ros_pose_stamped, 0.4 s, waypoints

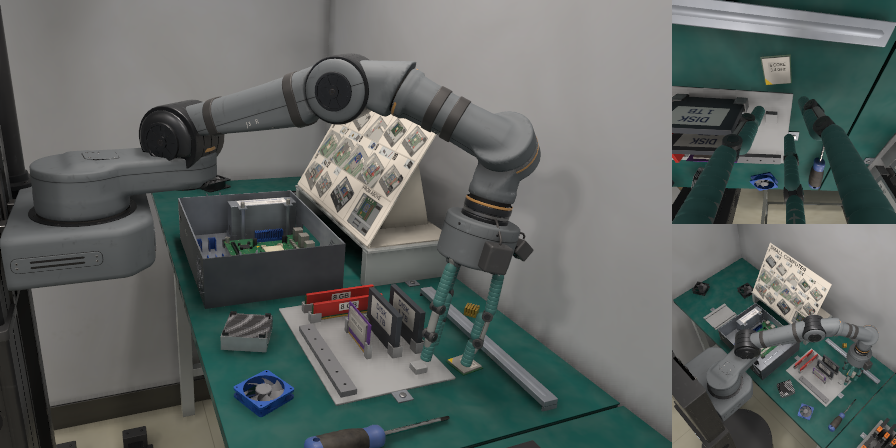R 526 -322 50, -20 -2 -98, 71 -69 -13, 56. Base. Camera 102 -894 491, 37 86 -35, 93 -37 5
pose: {position: {x: 0.5261, y: -0.3222, z: 0.0500}, orientation: {x: -0.913, y: -0.394, z: 0.098, w: 0.030}}
gripper: {position: 0.0556}
base: {forward: 0.0000, left: 0.0000, turn_left: 0.000}

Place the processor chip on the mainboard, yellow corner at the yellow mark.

pose: {position: {x: 0.5641, y: -0.3072, z: 0.0458}, orientation: {x: -0.937, y: -0.335, z: 0.099, w: 0.021}}
base: {forward: 0.0000, left: -0.0001, turn_left: 0.000}
